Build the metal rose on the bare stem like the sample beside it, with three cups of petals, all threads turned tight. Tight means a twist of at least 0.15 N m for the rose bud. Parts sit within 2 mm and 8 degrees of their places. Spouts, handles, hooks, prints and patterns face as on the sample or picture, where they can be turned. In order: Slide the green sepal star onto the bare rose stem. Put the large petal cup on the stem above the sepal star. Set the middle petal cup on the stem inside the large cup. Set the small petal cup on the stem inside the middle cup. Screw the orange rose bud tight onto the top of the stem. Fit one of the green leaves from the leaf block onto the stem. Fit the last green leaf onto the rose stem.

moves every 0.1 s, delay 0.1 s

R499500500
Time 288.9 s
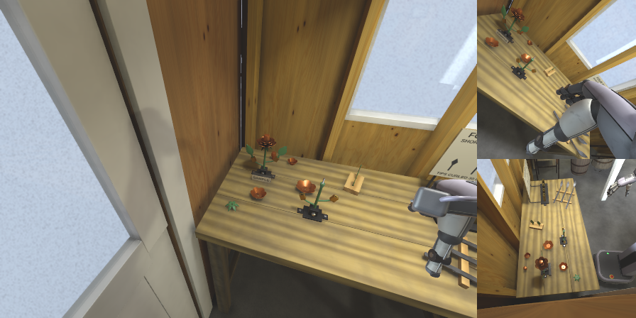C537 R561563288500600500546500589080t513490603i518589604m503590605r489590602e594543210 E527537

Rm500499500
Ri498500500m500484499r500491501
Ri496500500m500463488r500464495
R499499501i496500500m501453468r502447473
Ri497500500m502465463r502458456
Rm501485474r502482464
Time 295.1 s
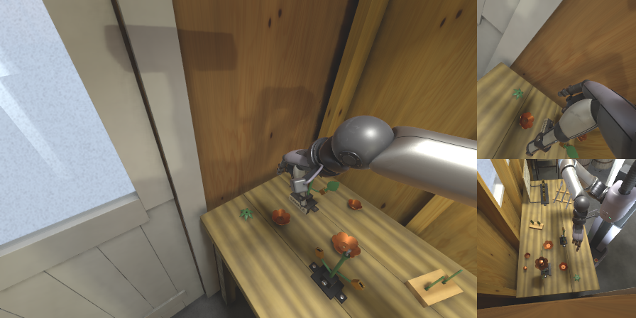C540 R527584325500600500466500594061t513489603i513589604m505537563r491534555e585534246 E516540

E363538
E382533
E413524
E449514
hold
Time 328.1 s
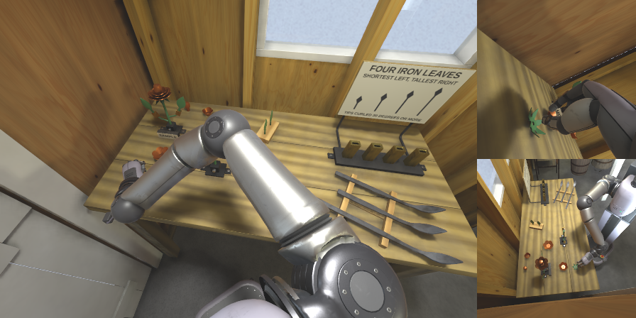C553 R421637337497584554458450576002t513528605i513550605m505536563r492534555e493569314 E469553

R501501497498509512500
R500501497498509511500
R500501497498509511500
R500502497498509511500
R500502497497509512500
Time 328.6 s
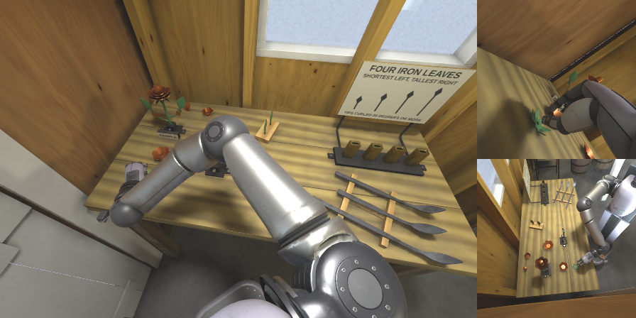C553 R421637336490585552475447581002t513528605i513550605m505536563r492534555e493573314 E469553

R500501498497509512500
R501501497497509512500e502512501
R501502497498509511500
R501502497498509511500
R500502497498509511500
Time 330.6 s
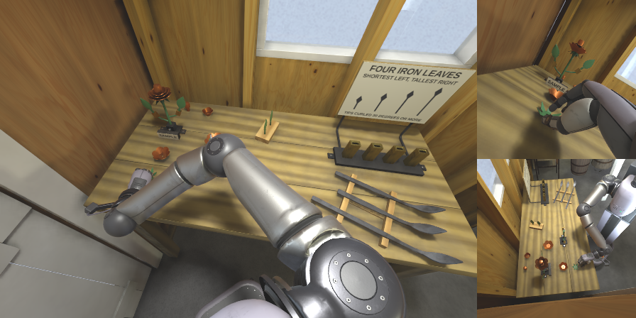C553 R420641334471581551525455586002t513528605i513550605m505536563r492534555e492583313 E469553

R502511506
R503510506
R502506505
hold
Rt499499500
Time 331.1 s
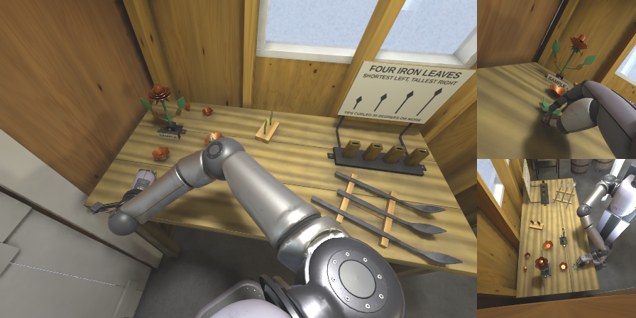C553 R421644336471581551526455585001t514530604i513550605m505536563r492534555e491586313 E469553

Rt498498500
hold
Rt497497500
Rt497501500i500497500
Rt498502500i500496500
Rt499502501i501496500
Rt499502501i500495500
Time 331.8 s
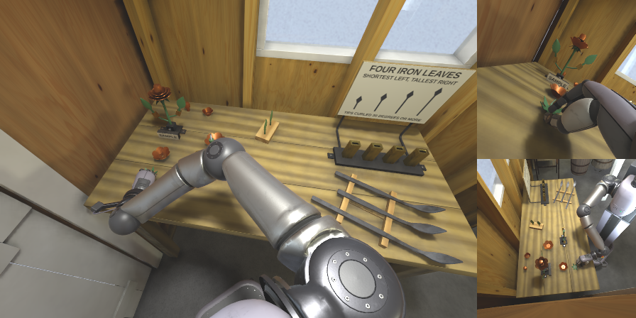C553 R421645337472581551526455585000t513532604i513548605m505536563r492534555e492586312 E469553

Rt499502501
Rt499501499i500497498m500500499
Rt500505498i501493497m500500498r500500498
Rt500508496i502491496m500500497
Rm500500497r500500497
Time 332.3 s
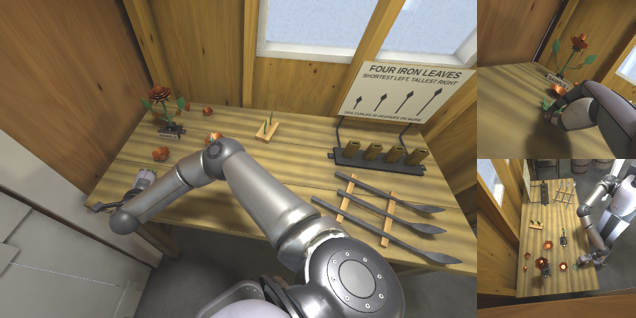C553 R421645337472581551526455585000t513534604i514545605m505537561r492534554e492586312 E469553

Rt500506498i501493498m500500497
Rt500503499i500496499m500500497r500500498
Rt500502499i500497499r500500498
Rt500503499m500500498
Rr500501499
hold
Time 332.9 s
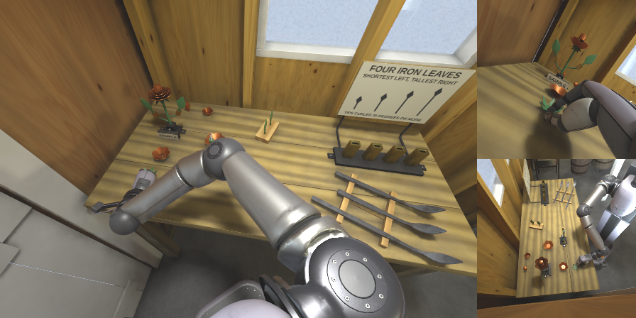C553 R421645337472581551526455585000t513534604i514545605m505537557r492534551e492586312 E469553

hold
R500498500m500500501
R500495500
R500491500
R500489499
R500489499
R500490499
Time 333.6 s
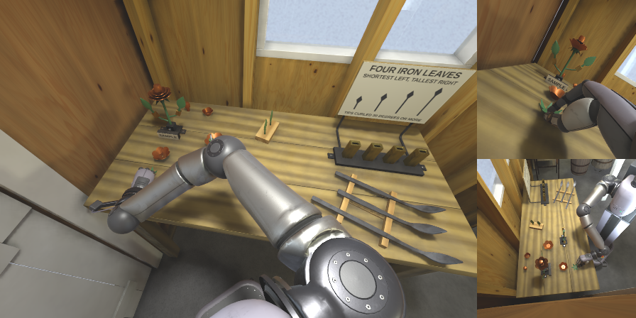C553 R421642337472581551526455585000t513534604i514545605m505537557r492535550e492585313 E469553

hold
R500495499
hold
hold
hold
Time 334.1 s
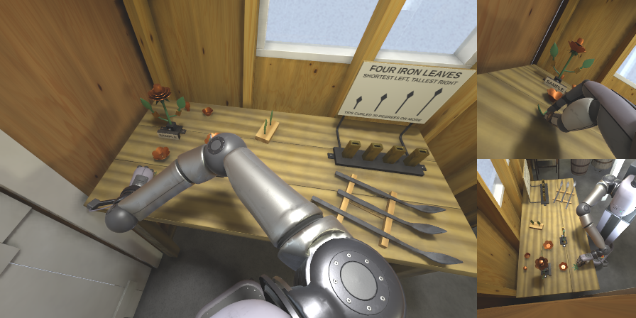C553 R421640337472581551526455585000t513534604i514545605m505537557r492535550e492583313 E469553

R500498499499502503500
R500496499497505506500
R501493499494508511500
R501490500491511515500
R502489500490513518500
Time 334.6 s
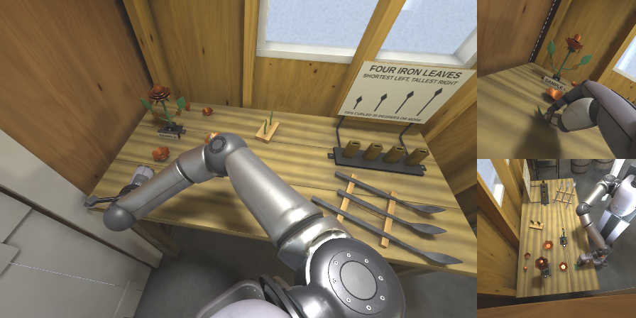C553 R421639337469581550534460585000t513534604i514545605m505537557r492535550e493583313 E469553

R502489500489514520500e510508505
R502490499489514520500
R501491499489514520500
R501491499489514520500t501503499
R501492499489514520500
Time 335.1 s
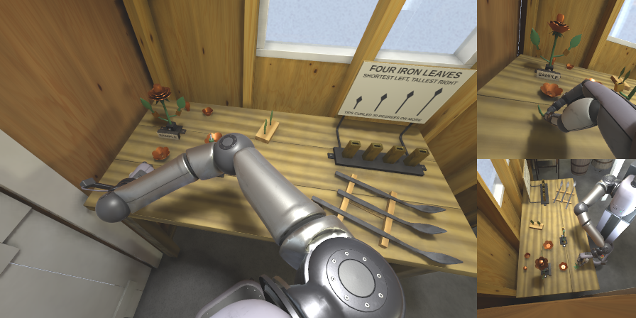C553 R421635337456578545556485581000t513534604i514545605m505537557r492535550e496585315 E469553

R502494499489514520500
R502495499489514520500
R502497498489514520500
R501498498489514520500
R501499499489514520500
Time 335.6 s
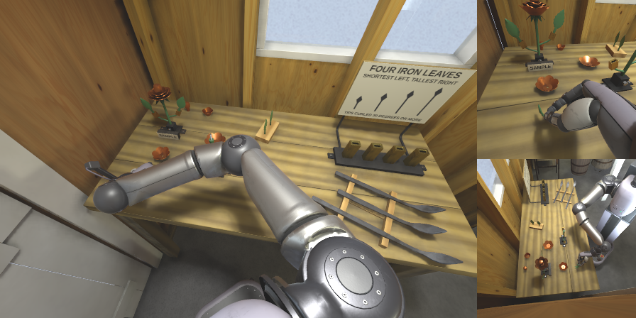C553 R421633336444571543571513570000t513534604i514545605m505537557r492535550e500588317 E469553

R501500499489514520500
R501500499489514520500
R501500498489514520500
R501500498489514520500
R501500498489514520500e512515500
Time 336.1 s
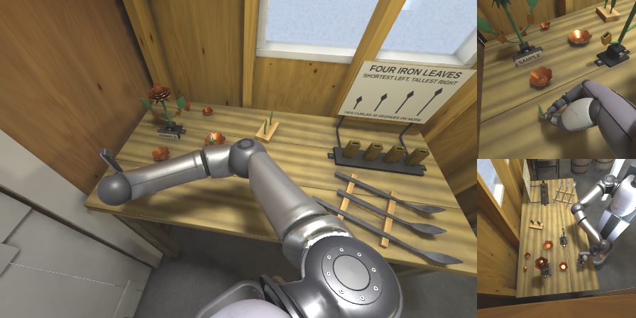C553 R421633336434561544574542552000t513534604i514545605m505537557r492535550e504592317 E469553

R501500498489514520500
R501500498489514520500
R501500498489514520500
R501501498489514520500
R500501498489514520500
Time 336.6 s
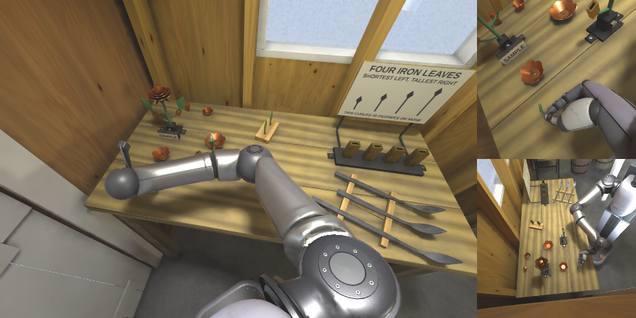C553 R421633336428550549567568530000t513534604i514545605m505537557r492535550e508597317 E469553

R500501498489514520500
R500501498489514520500
R500501498489514520500
R500502498489514520500e512517496
R500502498488513520500
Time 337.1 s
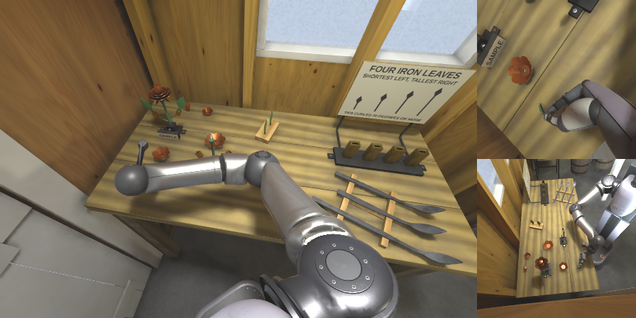C553 R421634336426538556550586507000t513534604i514545605m505537557r492535550e512602317 E469553

R500502497489513520500
R500502498489514520500
R500502498489514520500
R500503497489514520500
R500503497489514520500
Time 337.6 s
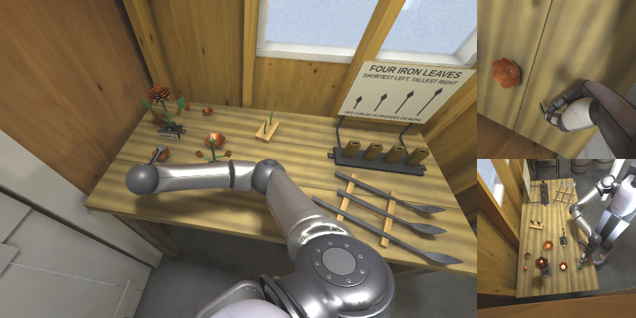C553 R422634335429527564525596486000t513534604i514545605m505537557r492535550e517608315 E469553

R500503497489514519500
R499503498490512517500e508516491
R499502498492509514500
hold
R500500499498503505500
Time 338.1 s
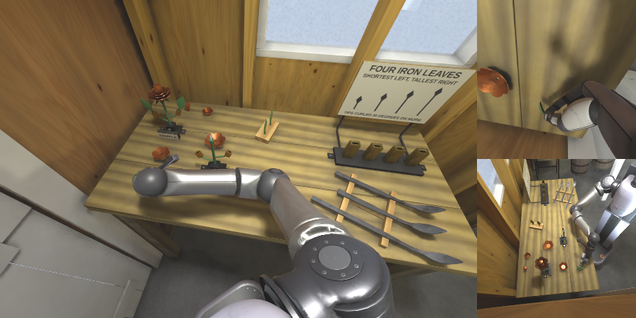C553 R422635335434521572499596472000t513534604i514545605m505537557r492535550e521614312 E469553

hold
hold
hold
hold
R500503499502500502500
R500506499503500504500
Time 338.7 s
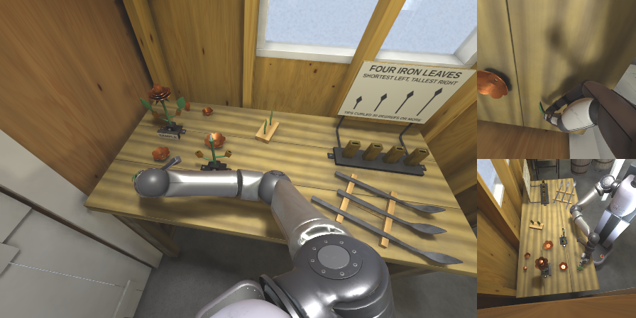C553 R422635335435519573495596471000t513534604i514545605m505537557r492535550e521616311 E469553

R500509499505500506500
R500509499505500507500t501502499i501498499
R500507499504500505500t500501500i500499500
Rt500499500i500501500
Rt500498500i500502500
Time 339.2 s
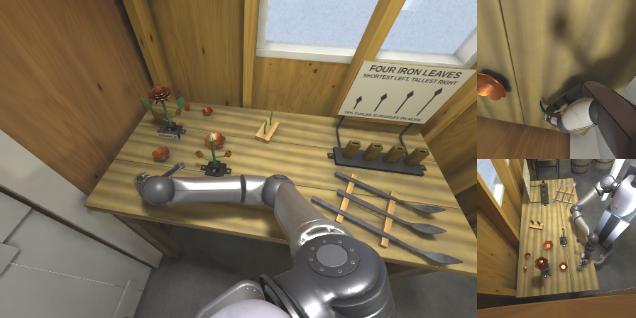C553 R422638335434511574489596476000t514534604i514546605m505537557r492535550e524618310 E469553

Rt500497500i499503500
Rt500495500i499505500
Rt500492501i499509500m500500502r500499502
Rt499492501r500499504
hold
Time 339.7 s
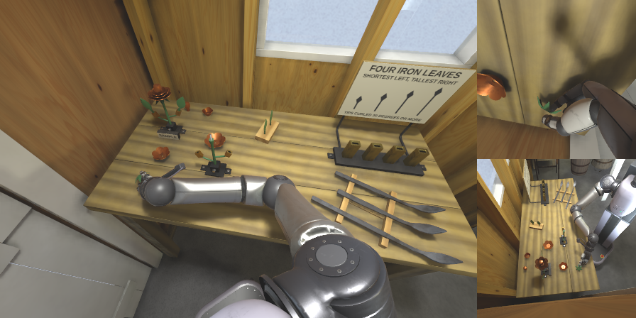C553 R422638335434510574488596476005t513527604i513553605m506537558r492534551e524618310 E469553

Rm500500502r500500503
Rt500498500
Rm500500502
R500499499m500500502
R502499497
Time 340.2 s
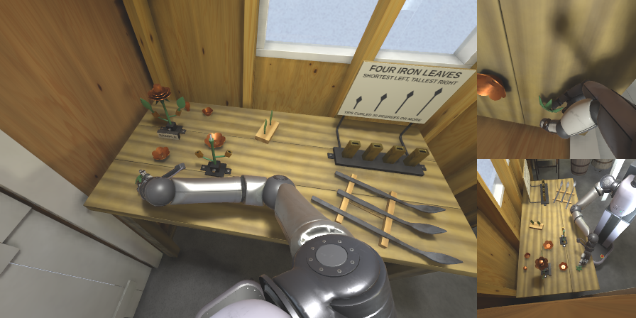C553 R422638335434510574488596476011t513523605i513556605m506537561r492534555e524618310 E469553

R506499494
R510499491
R513499489
R514499488
R515500488
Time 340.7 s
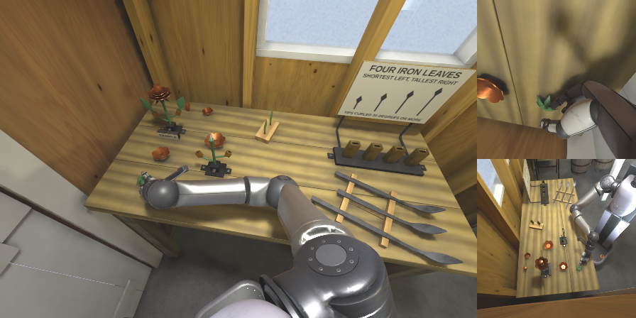C553 R425638333434510574488596476012t513522605i513556605m506537562r492534555e526619309 E469553

R513500488
R512500490
hold
R504499496
hold
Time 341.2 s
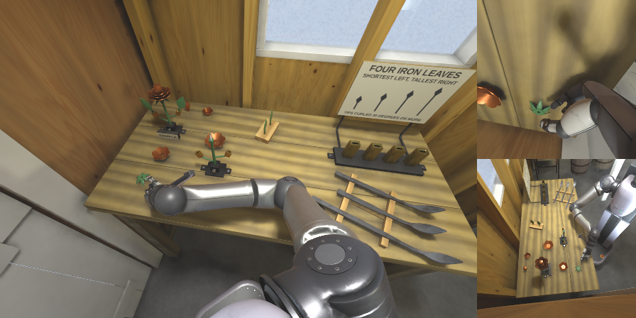C553 R429638329434510574488596476012t513522605i513556605m506537562r492534555e531619309 E469553

hold
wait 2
R497498500502498501500
R491495501506495501500
R481489502513489501500
R469481503522482501500
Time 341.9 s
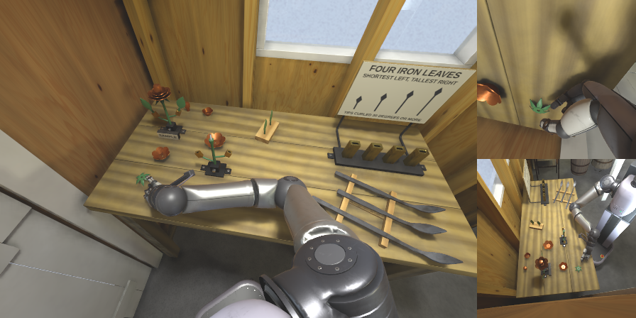C553 R429638329432508573488597478012t513522605i513556605m506537562r492534555e531619309 E469553

R458474503531474501500e485488509
R450467500541467500500
R444461495551461499500
R441457488561456498500
R442458480570452496500e475464517
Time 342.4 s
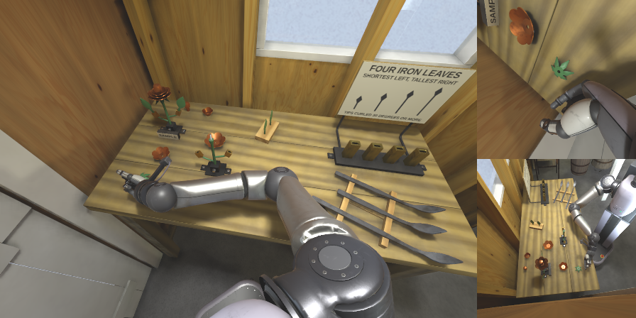C553 R410625329410480538488597522012t513522605i513556605m506537562r492534555e525614313 E469553

R447463472578449494500e474460516
R456472467586446493500e474456514
R468484466591445492500e475451513
R482498472594444490500
R497511482594444488500
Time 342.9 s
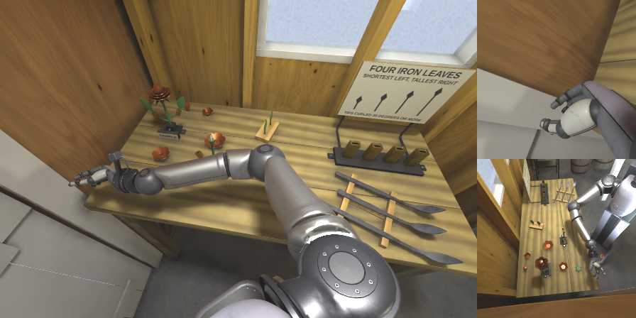C553 R392614315412495452454536581012t513522605i513556605m506537562r492534555e515599319 E469553

R511519498591445486500e479446505
R524523514586447485500e484445502
R533521530578449483500e485448499
R540514541569452482500e486452497
R542507548560457481500e488457495
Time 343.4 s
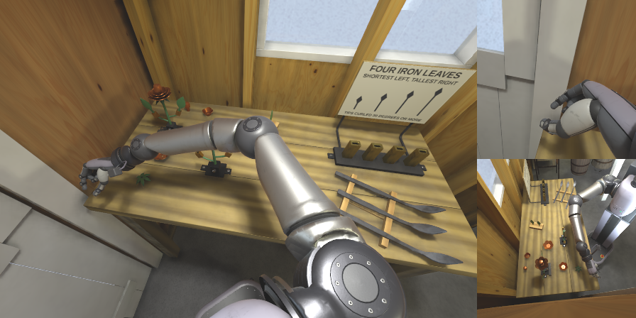C553 R399624317462577449408475530012t513522605i513556605m506537562r492534555e508579321 E469553

R542500549550464481500e492461494
R538494544539471483500e494467494
R531492536529478486500
R521492524519485490500
R512495513
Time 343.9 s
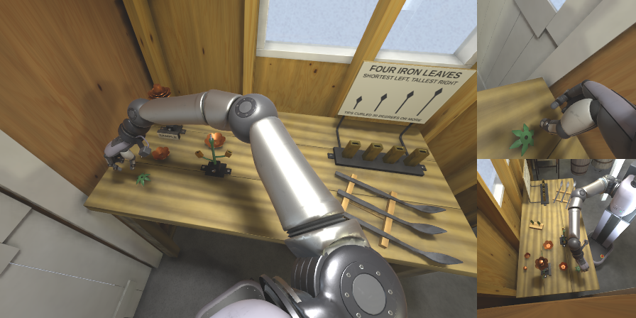C553 R414625335494599491402493480012t513522605i513556605m506537562r492534555e505565319 E469553

R505497505
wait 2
R500499499
hold
Rt500497500i500503500
R500503499t500488500i500512500
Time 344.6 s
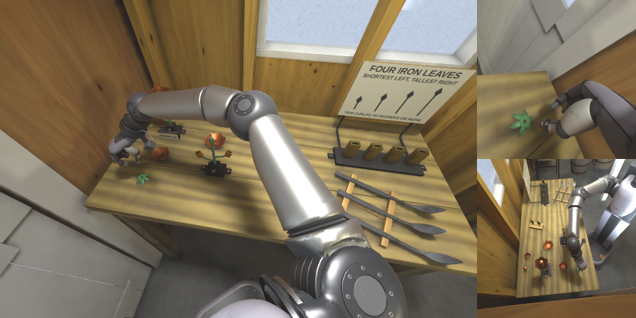C553 R417624339500600500404500472012t513522605i513557605m506537562r492534555e505563319 E469553

R500508499t500486500i500514500
R501513499500499500500i500510500
R501517499t500495500
R501519499
R500520499501499500500
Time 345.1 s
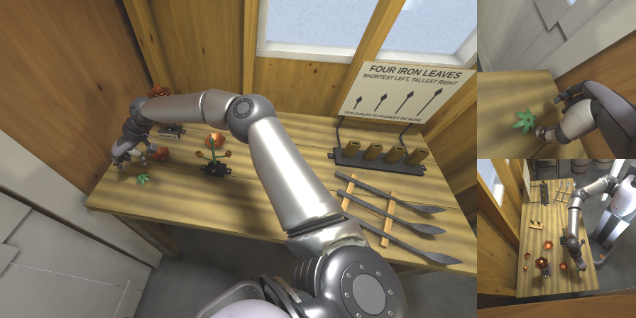C553 R418628339500600500404500472033t512508605i513570605m506537562r492534555e504564319 E469553

R500520498
R500521498
R500520499
R500521499
R500520499
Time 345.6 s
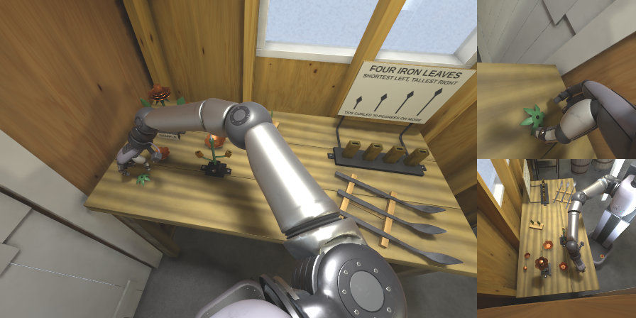C553 R418636339500600500404500471033t512508605i513570605m506537562r492534555e503569319 E469553

R500521499
R500519499
R500516499
R500511498
hold
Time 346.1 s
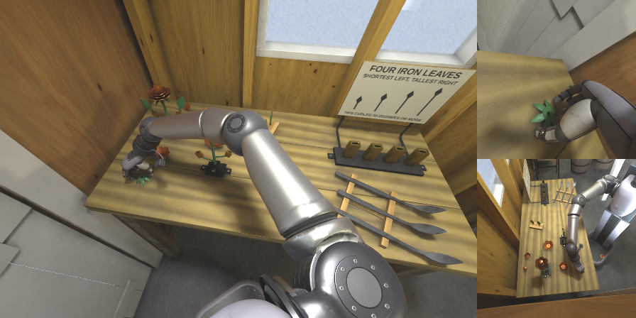C553 R418644339500600500404500471033t512508605i513570605m506537562r492534555e502574319 E469553

hold
hold
hold
Rt500504500i500497500
Rt500512500i500488500
Rt500512500
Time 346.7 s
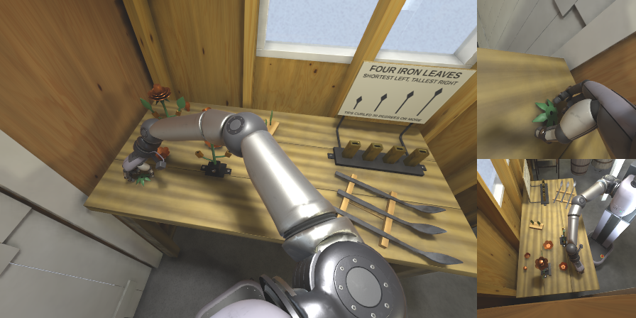C553 R418645339500600500404500471030t513510605i513569605m506537562r492534555e502575319 E469553

Rt500503500i500497500
Rt500506499i500495499m500500498r500500498
Rm500500497
Rt501506499i501494499r500500497
Rt501505499i501495499m500500497
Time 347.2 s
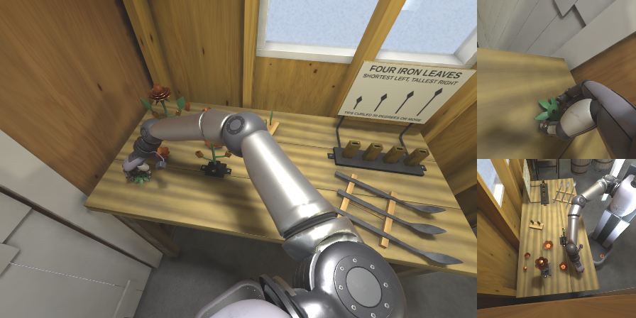C553 R418645339500600500404500471015t512520604i513559605m506537560r492534554e502575319 E469553

Rt500504499r500500498
Rm500500497r500500498
hold
Rt500504500r500501498
hold
Rt501503500
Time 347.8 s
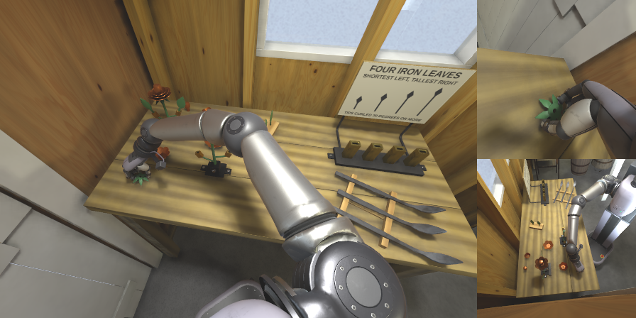C553 R418645339500600500404500471012t513522604i513556604m506537556r492534550e502575319 E469553

R499500499t500501499i500499500r500500501
R499501499t500499499i500501500r500499501
R499502499t500498500i500502500
Rt500497500i500503500
Rt500495500i500504500
Rt500493500i500506500m500500503r500500502
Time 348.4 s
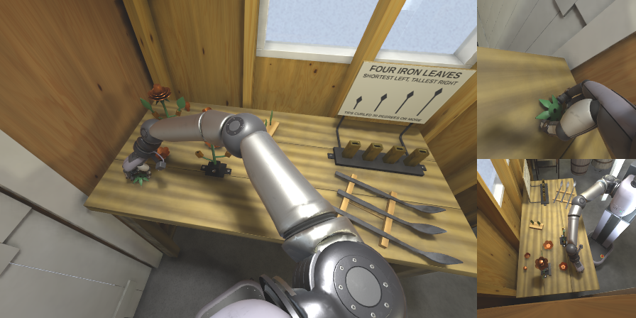C553 R417645339500600500404500471014t513520604i513558605m506537556r492534550e501575318 E469553

Rt500493501i500505501m500500505r500500504
Rt500494501i499504501
Rt500495500m500500503r500500503
Rt500496500i499502500
Rm500500501
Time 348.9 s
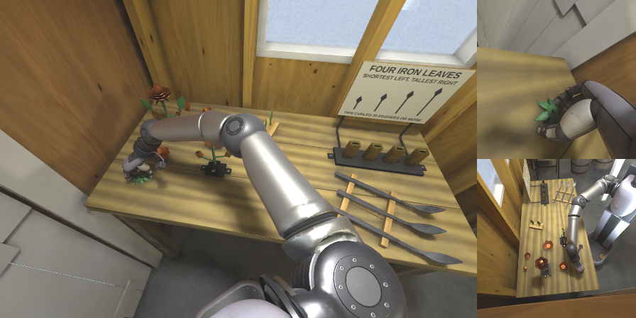C553 R417645339500600500404500471025t512513605i513565605m506537560r492534554e501575319 E469553

Rt500501500i500502500
Rt500504500i500497500
Rt500506500i500495500
hold
Rt500505500
Rt500503500i500497500
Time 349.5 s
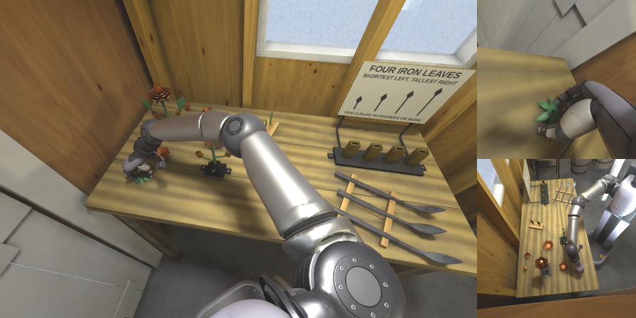C553 R417645339500600500404500471023t512514605i512562605m506536562r492534555e501575319 E469553

Rt501506499i501493499m500500498r500500498
Rm500500497
Rt501506499i501494499r500500497
Rt500504500i500497500m500500497
Rt500502500r500500498
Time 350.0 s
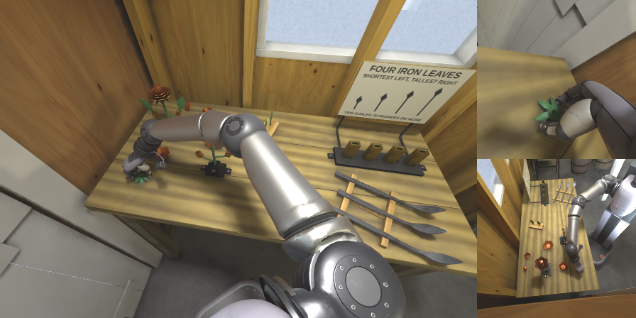C553 R417645339500600500404500471014t513519604i513556605m506537559r492534553e501575318 E469553

Rr500501499
Rm500500501
Rr500500501
R500499499m500500502
R500497499t499500500i500501500r500499502
R500494499m499500502
R500491499
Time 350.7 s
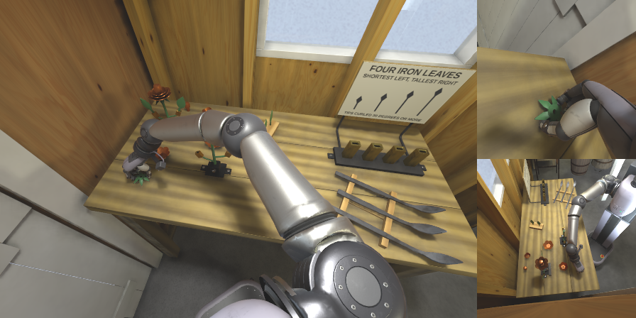C553 R417645339500600500404500471014t513520604i513556605m506536559r492534553e501575318 E469553

R500490499t501500500i500499500r500500501
R500492499m500500501
hold
Rt499500500
hold
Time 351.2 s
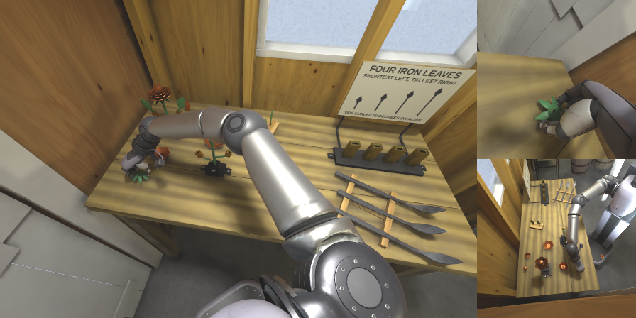C553 R417643339500600500404500471014t513519604i513556605m505536561r492534554e502573319 E469553

hold
hold
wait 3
Rt501500500
hold
hold
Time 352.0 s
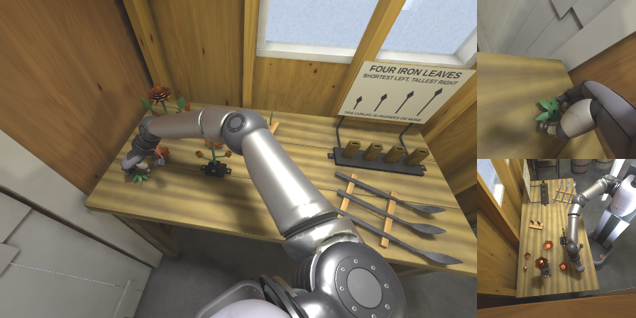C553 R417643339500600500404500471014t512519604i513556605m505536561r492534554e502573319 E469553

hold
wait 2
R500494498
R500487499500500499500
R502474499
R506462500500500498500
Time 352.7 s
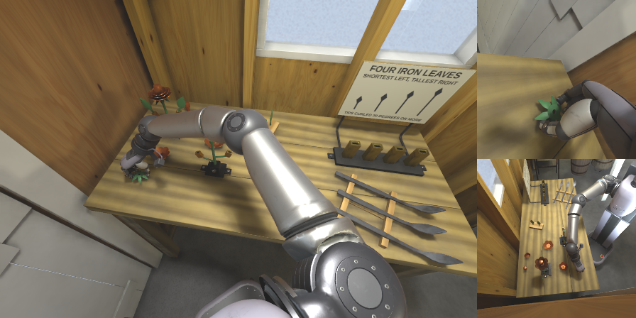C553 R417641339500600500404500471014t513519604i513556605m505536561r492534554e502572319 E469553

R514451502501499496500
R524445505501499495500
R537446508501499495500e532464504
R547451511501499495500e541467504
R554457513501499494500e545472503
